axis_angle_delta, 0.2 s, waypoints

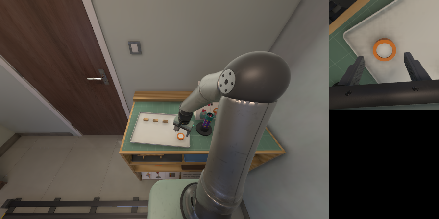R 402 33 69, -1 0 -100, 51 86 0, 70. Camera 13 149 690, 69 -1 -72, -1 -100 0

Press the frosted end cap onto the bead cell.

position: -0.1 0.1 -0.9; rotation: 0.60 -0.80 -0.07 0.2
